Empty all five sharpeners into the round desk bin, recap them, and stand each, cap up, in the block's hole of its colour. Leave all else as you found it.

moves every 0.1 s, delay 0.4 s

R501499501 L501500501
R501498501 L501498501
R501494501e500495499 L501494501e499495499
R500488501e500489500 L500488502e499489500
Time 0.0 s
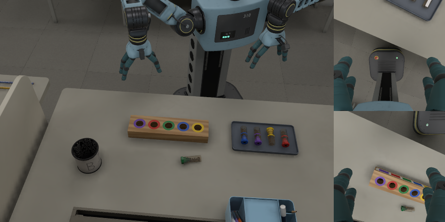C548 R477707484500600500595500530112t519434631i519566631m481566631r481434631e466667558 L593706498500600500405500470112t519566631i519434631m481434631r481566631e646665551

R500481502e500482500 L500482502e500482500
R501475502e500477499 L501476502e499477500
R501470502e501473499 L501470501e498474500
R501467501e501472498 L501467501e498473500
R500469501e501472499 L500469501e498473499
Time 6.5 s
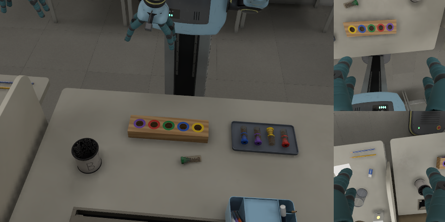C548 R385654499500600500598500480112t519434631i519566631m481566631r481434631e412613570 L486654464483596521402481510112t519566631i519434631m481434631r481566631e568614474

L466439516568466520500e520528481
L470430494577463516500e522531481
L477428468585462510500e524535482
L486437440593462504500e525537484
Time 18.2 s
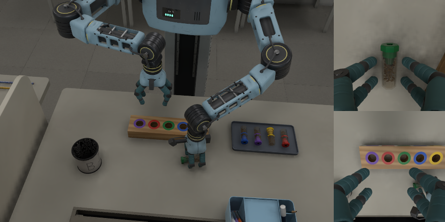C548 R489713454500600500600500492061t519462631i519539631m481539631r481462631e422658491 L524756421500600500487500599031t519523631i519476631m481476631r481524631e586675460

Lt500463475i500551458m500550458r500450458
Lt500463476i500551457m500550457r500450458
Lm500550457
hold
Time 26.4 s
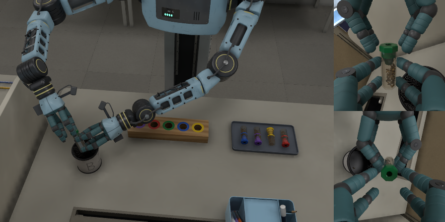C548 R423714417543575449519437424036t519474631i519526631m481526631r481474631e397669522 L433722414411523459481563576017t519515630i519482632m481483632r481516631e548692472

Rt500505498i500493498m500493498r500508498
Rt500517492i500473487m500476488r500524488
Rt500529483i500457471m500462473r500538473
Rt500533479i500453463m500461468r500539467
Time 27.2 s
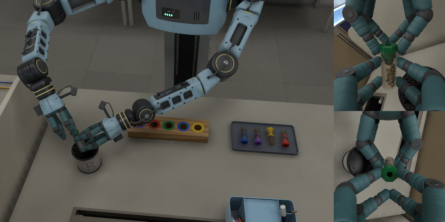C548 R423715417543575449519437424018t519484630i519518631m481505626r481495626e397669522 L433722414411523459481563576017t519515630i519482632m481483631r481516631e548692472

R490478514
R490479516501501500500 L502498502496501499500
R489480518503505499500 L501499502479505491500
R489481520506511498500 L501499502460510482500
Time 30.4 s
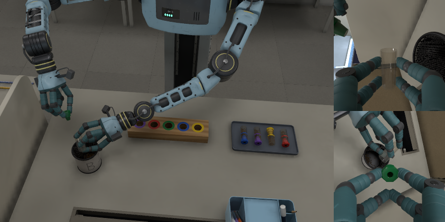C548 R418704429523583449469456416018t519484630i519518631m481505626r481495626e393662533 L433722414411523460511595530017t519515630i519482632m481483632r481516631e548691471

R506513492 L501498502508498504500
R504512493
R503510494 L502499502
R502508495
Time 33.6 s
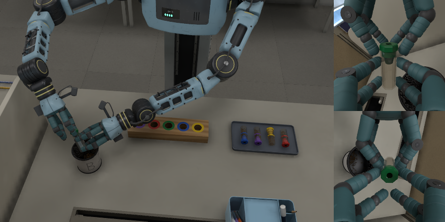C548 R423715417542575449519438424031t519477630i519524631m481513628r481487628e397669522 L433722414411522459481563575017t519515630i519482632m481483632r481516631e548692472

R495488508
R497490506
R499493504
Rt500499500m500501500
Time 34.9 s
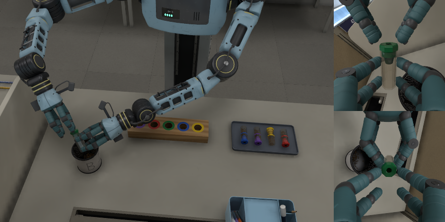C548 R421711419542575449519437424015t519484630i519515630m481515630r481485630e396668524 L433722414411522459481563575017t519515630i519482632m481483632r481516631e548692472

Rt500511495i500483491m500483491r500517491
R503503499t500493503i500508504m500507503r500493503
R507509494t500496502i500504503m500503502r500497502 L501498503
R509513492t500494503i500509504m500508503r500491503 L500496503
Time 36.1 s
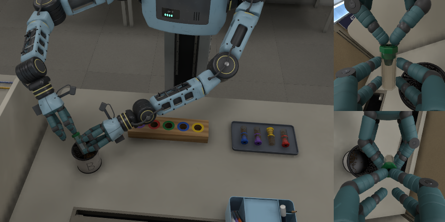C548 R422714418543575450519438424000t519492627i519505627m481506628r481494628e397669522 L434723413412524458481563576017t518515630i519482632m481483632r481516631e548693472

Rt500495501i500504500m500502500r500497500
Rt500485503i500517503m500515503r500484503
Rt500483503i500522504m500519503r500480503
hold
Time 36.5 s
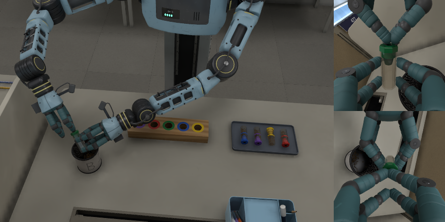C548 R421712419543575449519438424000t519492628i519504628m481506628r481495628e396668524 L433722414412523459481563575017t518515630i519482632m481483632r481516631e548692472

Rm500510501
hold
hold
hold
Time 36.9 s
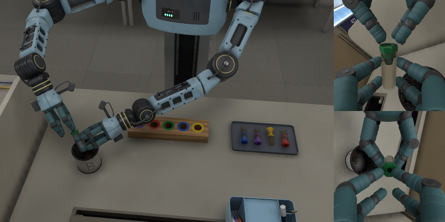C548 R421712419542575449519438424025t519478631i519519631m481519630r481481631e396668524 L433722414411522459481563575017t519515630i519482632m481483632r481516631e548692472

Rr500499500
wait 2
R503502499
R505505497
R506507496501500500500
R505506496
hold
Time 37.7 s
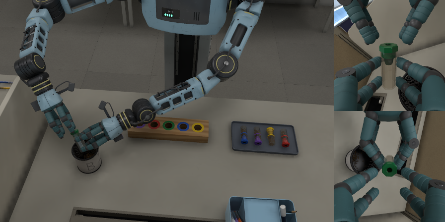C548 R421712419542575449519437424035t519475631i519526631m481526631r481474631e396668524 L433722414411522459481563575017t519515630i519482632m481483632r481516631e548692472

hold
hold
Rt500506500i500493500m500494500r500506500
Rt500512500i500487500m500488500r500512500
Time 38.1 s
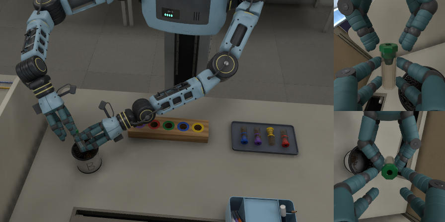C548 R422714418543575450519438424035t519475631i519526631m481526631r481474631e397669522 L433722414411522459481563575017t519515630i519482632m481483632r481516631e548692472

Rr500512500
Rt500505498i500492497m500493498r500508498
R502499501t500517492i500473486m500476488r500524488 L501499502
Rt500529483i500457470m500463474r500537474
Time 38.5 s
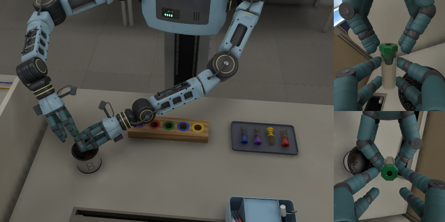C548 R422714418542575450519438424025t519480631i519521632m481521631r481478631e397669522 L433722414411522459481563575017t519515630i519482632m481483632r481516631e548692472

Rt500533479i500453463m500462469r500538469
R501498501t500533479i500453462m500468473r500532473
R500497502t500535478i500451459m500467471r500533471
hold
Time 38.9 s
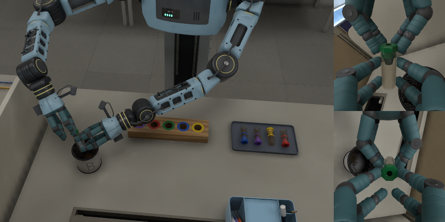C548 R423714418542575450519438424019t519483630i519518631m481505626r481495626e397669522 L433721414411522459481563575017t519515630i519482632m481483632r481516631e548692472

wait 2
Lt500480491i500531484m500531484r500470484
Rt499534479 Lt500501500i500501500m500501500r500501500
Lt500502500i500498500m500498500r500502500
Lt500504500i500496500m500496500r500504500
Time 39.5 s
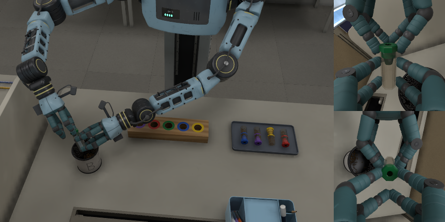C548 R422714418542575449519438424018t519484630i519518631m481505626r481495626e397669522 L433721414411522459481563576017t519515630i519482632m481483632r481516631e548692472

Lt500510500i500490499m500489499r500510499
Lt500513500i500489499m500488499r500512499
Lt500509501i500492499m500492499r500509500
Li500497500m500497500r500504500
hold
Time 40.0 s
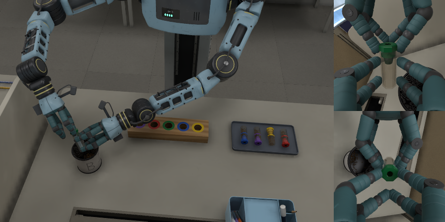C548 R422714418542575449519438424018t518484630i519518631m481505626r481495626e397669522 L433722414411522459481563575025t519519630i519478632m481479632r481520631e548692472

Li500501500
L507498505
L517496509
R501498502 L530494513504499499500t500496499i500506499m500507499r500494499
R500495503499499501500 L543491517510498498500t500484495i500525492m500525492r500476492
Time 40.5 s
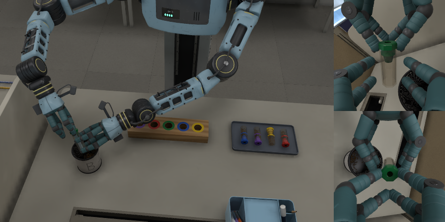C548 R422714418542575450519438424018t518484630i519518631m481505626r481495626e397669522 L433722414411522459481563575044t519530631i519470631m481470631r481529631e548692472

R503494507499497502500 L551492519516496496500t500494499i500510498m500510498r500491498e554516497
R509493511499495504500 L554494519520495495500t500481494i500527489m500527489r500473489
R518494515499493506500 L554497519522494495500t500505502i500490503m500490503r500509503
R526495517499491508500 L554499517523493494500t500506503r500511504
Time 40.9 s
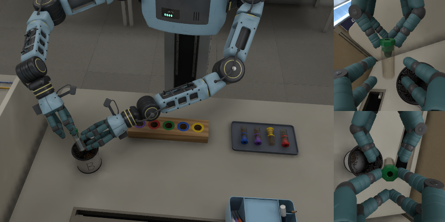C548 R422713418542575450519438424018t518484630i519518631m481505626r481495626e397669523 L440720417412525459481560578032t519525630i519477630m481477630r481523630e558699473

R532497519499489508500 L555502517523492494500t500511504
R535498519499487509500 L555503516523491493500
R536500520500487509500e500495499 L555504515523491493500i500497501e539496503
R537500519500486509500 L555505514522490493500e538493503
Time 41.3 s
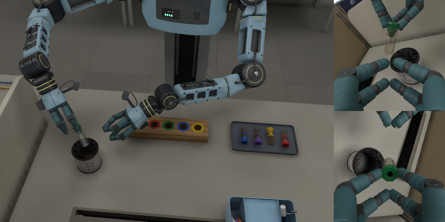C548 R426712422541577452529439426018t518484630i519518631m481505626r481495626e396668525 L458719423417540461478541588020t519520630i519484629m481484629r481516628e575703472

R537501519500486508500 L555505513522489493500
R538501519499486508500 L555506513521488492500
R538501519499486508500 L555506513521487492500
R538501519499486508500 L555506514521487491500
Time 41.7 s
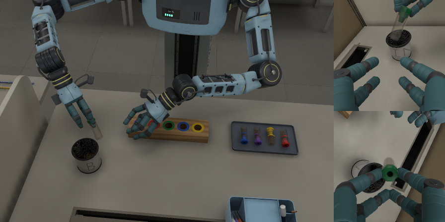C548 R438712428540581457545442432018t518484630i519518631m481505626r481495626e395666526 L476721428424555465471520594033t519524631i519476631m481476631r481524631e589702474

R538501519500486508500 L555506514520486491500
R538501519500486508500 L554507513519486491500
R537501519500486507500 L554507512519485491500
R537501519500486507500t501534480i499451458 L554507513518484491500e529485509
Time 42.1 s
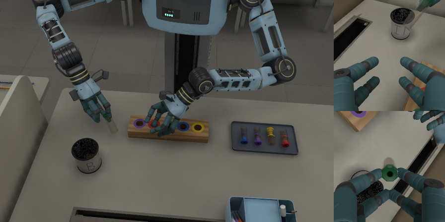C548 R450712434538584462561446441018t518484630i519518631m481505626r481495626e396666524 L495723432434569469458501591033t519524631i519476631m481476631r481524631e601700477

R536501519500486507500 L555507513518483490500
R537501519500486507500e509498482 L555507513517483490500
R537501519500485506500e510497481 L555507513516483489500
R537502519500485506500 L554507513515482489500
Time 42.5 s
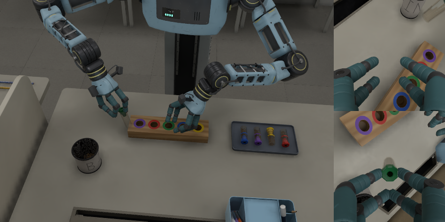C548 R462713441536588468574452452018t518484630i519518631m481505626r481495626e398666520 L513726436446581475443487581033t519524631i519476631m481476631r481524631e611697481

R537504518500485506500 L554507512515482489500
R537506517500485506500 L554507512514481489500
R537508516500485505500 L554507512513481488500
R536512515500485505500 L554508513512481487500
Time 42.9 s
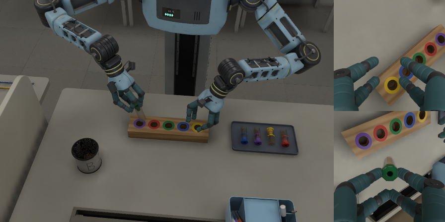C548 R475714447534590474584458466018t519484630i519518631m481505626r481495626e401665514 L531728441460590481427481566033t519524631i519476631m481476631r481524631e621691485

R532516512500486505500 L553509513512480487500
R527520508500487504500 L553510513511480487500
R520521504501490503500 L552512512510480487500
R514522501 L549515512509481487500
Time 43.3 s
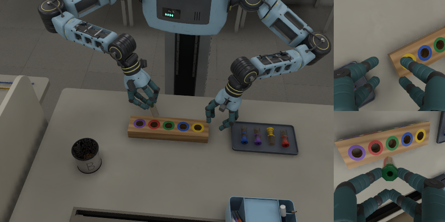C548 R487716452532592480591464481018t519484630i519518631m481505626r481495626e406666506 L549731445475596488413483546033t519524631i519476631m481476631r481524631e628685490

R508518500500497501500 L538517510507484489500
R505514499 L524517507505488491500
R502508500 L511513504503492494500
L503508502
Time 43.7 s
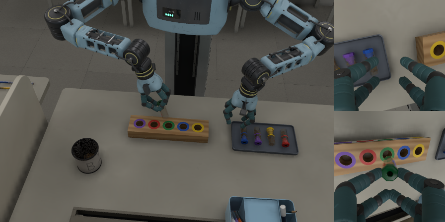C548 R495723454530594484594468492018t519484630i519518631m481505626r481495626e412669501 L567735449491600496403492524033t519524631i519476631m481476631r481524631e634678495

hold
hold
hold
hold
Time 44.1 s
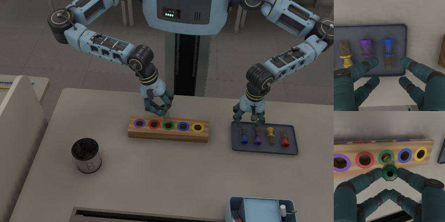C548 R496727453530594484595469493018t519484630i519518631m481505626r481495626e413671500 L573740450499600500401499512033t519524631i519476631m481476631r481524631e634678496

hold
hold
R498500501 L498500500
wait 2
L499499501
hold
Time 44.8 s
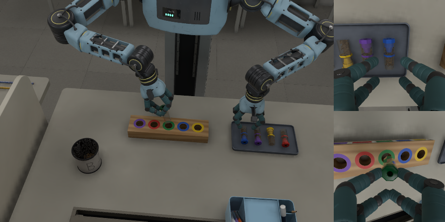C548 R496727453530594484595468493018t519484630i519518631m481505626r481495626e413671500 L573740450500600500401500512033t519524631i519476631m481476631r481524631e634679496

hold
R501507499501499498500 L500509502500499500500
R503514497501499497500 L501519502
R503516497501499497500e503507499 L501530502499498500500
R501513498e502503499 L501534501499498500500
R498508501 L500530502
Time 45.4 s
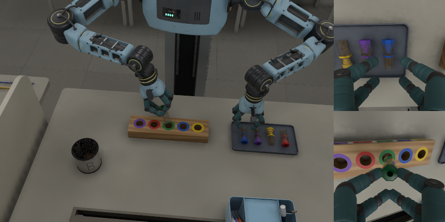C548 R496727453530594484595468493018t519484630i519518631m481505626r481495626e413671500 L573740450500600500401500512033t519524631i519476631m481476631r481524631e634679496

R497504503500500500500t499533480i499451457 L500522502t500494500i500506500m500505500r500494500
R500501501503500505500 L500512502t500488500i500512500m500511500r500488500
R505501499505500510500 Lt500488500i500512500m500511500
R510502495508500515500 Lt500497499i500505499m500504499r500495499
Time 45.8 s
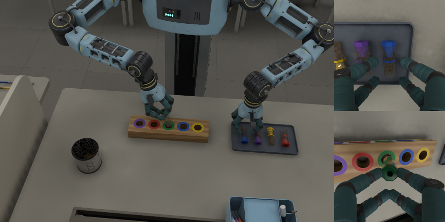C548 R497732452533593486594466494018t519484630i519518631m481505626r481495626e414673500 L573750450500600500400500510033t519524631i519476631m481476631r481524631e633683496

R512503494509500517500 L500501500t500485492i500525487m500524488r500477488
R513504494509500517500 Lt500472483i500542471m500541472r500460472
R511504495508500516500 Lt500466477i500548460m500547462r500453461
R507503498 Li500547461m500546463r500454462
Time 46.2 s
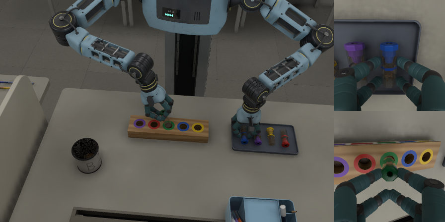C548 R497733452527596489596472493018t518484630i519518631m481505626r481495626e418672496 L573754450500600500400500509020t519517632i519481632m481481632r481518632e633684497

R504501500502500506500 Lt500468479r500455463
Lt500468480
hold
hold
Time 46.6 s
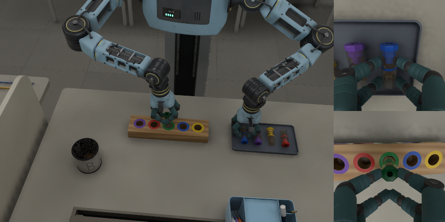C548 R501735450509600500599491491018t518484630i519518631m481505626r481495626e431671488 L573755450500600500400500509017t519516630i519483631m481483630r481516630e632684497

hold
Rt501533481i499451457
Ri499451456
R499502500i499451456 L499495501
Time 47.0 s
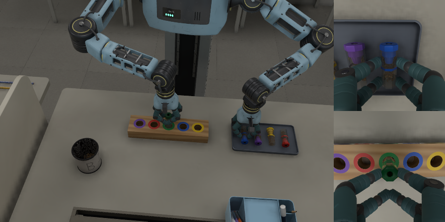C548 R501735450505600501599495491018t518484630i519518631m481505626r481495626e432670487 L573755450500600500400500509017t519516629i519483631m481483630r481516630e632684497

R500508500501500501500i499451456 L499486501
R501513500501500502500i499451456 L499474501498502501500
R501515501501500502500i499451456 L498462501496508505500
R500512501t500520491i499467481m500479486r500521486 L493455501494514508500
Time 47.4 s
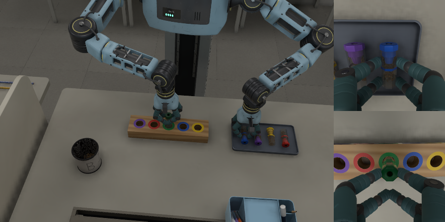C548 R501735450505600501599495491018t519484630i519518631m481505626r481495626e432670487 L573755450500600500400500509017t519516629i519483631m481483630r481516630e632684497

Rt500502499i500497499m500498499r500502499 L484452498493519510500
R499498501t500498500i500502500m500502500r500498500 L473455496493521510500t499469481
R499486501t500496500i500504500m500504500r500496500 L463462493493522511500
R497473501499502499500t500492501i500507500m500511502r500489502 L456470492492522511500
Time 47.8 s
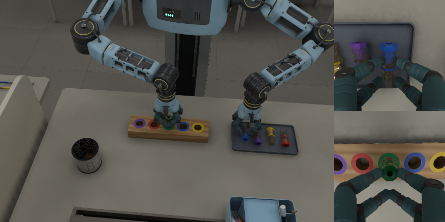C548 R502739449503600502600497491018t519484630i519518631m481505626r481495626e434672486 L573746450497600497401497514017t519516629i519483631m481483630r481516630e636678498

R494463500497507497500t500491500i500507499m500514503r500486503 L451477491491521510500e485518481
R488459499495511496500t500495501i500504500m500514504r500486504e478480507 L449482491489521510500
R480460497494514495500m500511503r500490503 L448487491489520510500
R472465495494515494500r500493502 L447490490488520510500
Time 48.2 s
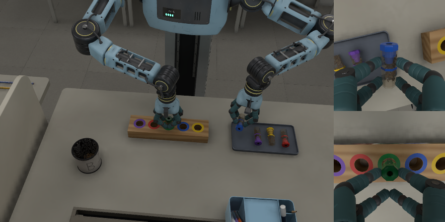C548 R501738449503600502600497491025t519480630i519521631m481508626r481492626e434671486 L564732448483598491408488538017t518516629i519483631m481483630r481516630e635677496

R466472493494515493500m500504501 L446492490487520509500
R462478492494514493500 L446493490486519509500
R461484492495514493500 L446494490485519509500
R460487492495514493500r500499500 L447494490485519508500
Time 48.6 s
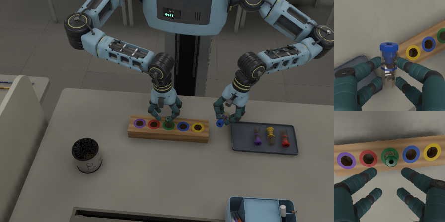C548 R497725449508600495597492479037t519474631i519526631m481523630r481478630e425665490 L547726445470594486422484560017t518516629i519483631m481483630r481516630e628684489

R460490492495514493500m500501500 L447494491484518508500
R461490491495513493500 L447494490483518508500
R462491492496512493500 L447495490483517508500
R463490492496512493500 L447495490482517507500
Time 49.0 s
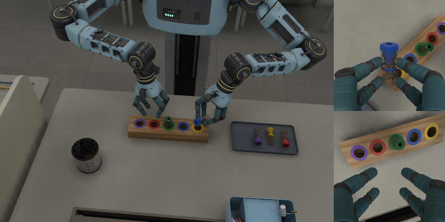C548 R485718445514598487591482464036t519474631i519526631m481525631r481475631e414664498 L529724441457588480439488578017t518516629i519483631m481483630r481516630e619691483

R464491492496512493500 L447495490482516507500
R465491492496512493500 L447495490481516507500e469508488
R466492493497511492500 L447495490480515507500e469506488
R467492493497511492500 L448495490479515507500
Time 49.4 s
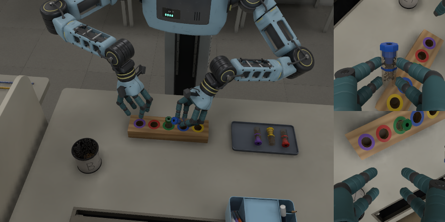C548 R472715442520596479583472452036t519474631i519526631m481526631r481474631e405664507 L511722437445580475457499590017t518516629i519483631m481483630r481516630e608696478

R468492493497511492500e489497520 L448495489479514506500
R469492493497510493500 L448496489479513506500t501469482i500547460m500546462
R469492493497510493500 L448497488479512505500
R471492494498509493500 L448498488478512505500
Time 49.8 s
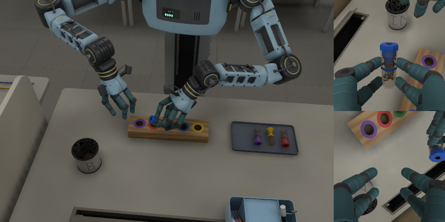C548 R461712439525593473573463443036t519474631i519526631m481526631r481474631e400664516 L492720433434569470474517595017t518516629i519483631m481483630r481516630e598699474

R472492494498509493500 L449499487477511505500
R473492494498509493500 L449500486477511505500
R474493494498508493500 L450501485477510505500
R475493494498508493500 L450502484477509505500
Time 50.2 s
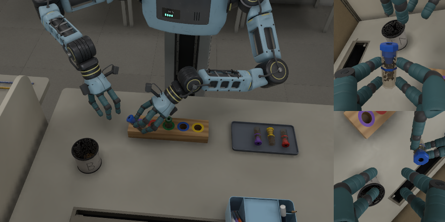C548 R450709436530589466562455436036t519474631i519526631m481526631r481474631e396664522 L474718429426558466487538592017t519516629i519483631m481483630r481516630e585700471

R476493495498508494500 L451504483476508505500
R476494495498507494500 L452506482476507505500
R478494495499507494500 L453509481476507504500t499467479i500547461r500454462
R479494495499507494500 L459509482479505504500
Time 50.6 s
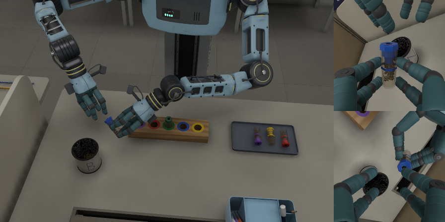C548 R441707434534586462552449431036t519474631i519526631m481526631r481474631e395664527 L456718424418544463496560580017t519516629i519483631m481483630r481516630e572699470

R479494495499506494500 L469507485483504503500
R480495496499506494500 L481504490479504498500
R482495495499506495500 L492501494465508488500
R483496495499506495500 L499500497450512479500
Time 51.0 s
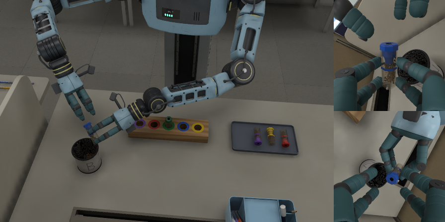C548 R433705432536583457542445428036t519474631i519526631m481526631r481474631e394664530 L439720418413529461499579562017t519516629i519483631m481483630r481516630e555695471

R484497494499505495500 L502499499441514473500
R484499494499505495500 L502500501438515471500
R486500494499504495500 L502500501437516471500
R488501493499504496500 L501499501437516471500
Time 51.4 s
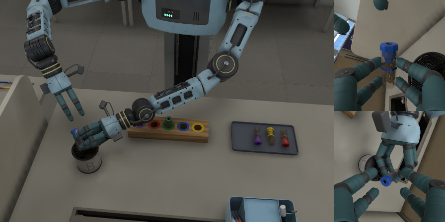C548 R426704430539580454533441426036t519474631i519526631m481526631r481474631e393664531 L432721414411522460507593535017t518516629i519483631m481483630r481516630e547691472

R491503492499504496500 L502499501437516471500
R494505491499504497500 L502499501445514475500
R497506491499503497500 L502499501462509482500
R499507492 L501499501480505491500
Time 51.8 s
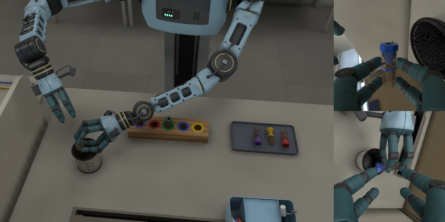C548 R420703427541577451525439425036t519474631i519526631m481526631r481474631e394665531 L432722414411522459538585463017t518516629i519483631m481483630r481516630e547690471

R502508493e503501491 L501499501494501498500
R504508494 L501499501511497505500
R505507495 L502499501531492514500
R505506496 L502499501548488522500
